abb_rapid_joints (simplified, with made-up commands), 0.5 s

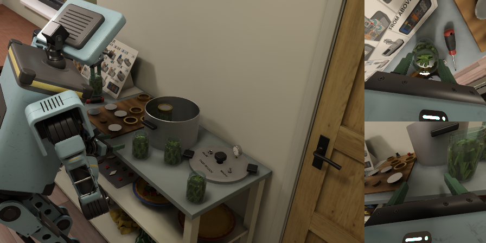R joints 38 12 -85 115 -57 -72 -107, 346 86 52, 92 34 -20, 34 -94 -2, 92. L joints 133 80 -122 69 98 -80 -56, 429 671 124, 0 0 -100, -69 -73 0, 64. Torso joints 436. Base. Camera -151 -1441 1082, 42 76 -49, 89 -44 7
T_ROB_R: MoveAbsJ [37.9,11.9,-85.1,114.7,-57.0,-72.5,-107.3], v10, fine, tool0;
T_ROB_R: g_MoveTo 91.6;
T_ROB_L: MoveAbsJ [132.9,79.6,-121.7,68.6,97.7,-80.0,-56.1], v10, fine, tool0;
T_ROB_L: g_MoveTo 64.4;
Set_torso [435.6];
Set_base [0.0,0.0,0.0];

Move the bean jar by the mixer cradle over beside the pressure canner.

T_ROB_R: MoveAbsJ [37.9,11.9,-85.2,114.8,-57.0,-72.5,-107.2], v10, fine, tool0;
T_ROB_L: MoveAbsJ [140.8,82.0,-114.0,77.7,92.7,-94.0,-47.0], v200, fine, tool0;
T_ROB_L: g_MoveTo 53.5;
Set_base [-0.1,0.0,0.0];
